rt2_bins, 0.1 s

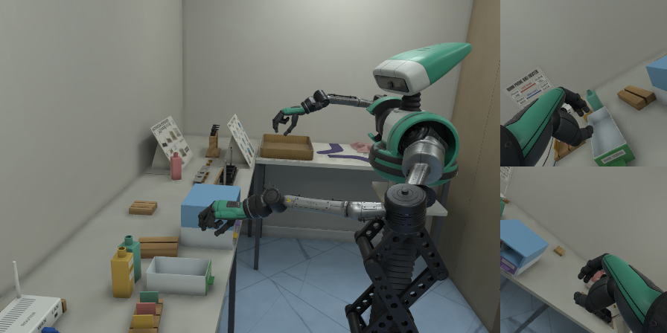R 435 -336 365, 34 3 -94, 94 9 34, 26, tips 15 27 124, 23 67 125, 7 67 125, -10 40 66, -22 39 59. L 619 336 199, 47 -15 -87, -88 -4 -47, 26, tips 15 -26 124, 24 -67 125, 6 -67 125, -10 -41 66, -21 -39 59. Base. Camera 429 1399 719, 8 -95 -29, -100 -9 4

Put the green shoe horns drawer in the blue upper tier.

0 128 128 128 128 128 128 186 128 128 128 128 128 128 128 128 128 128 128 128 128 128 128 129 129 114 134 137 132 186 128 128 128 128 128 128 128 128 128 128 128 128 128 128 128 128 128 128
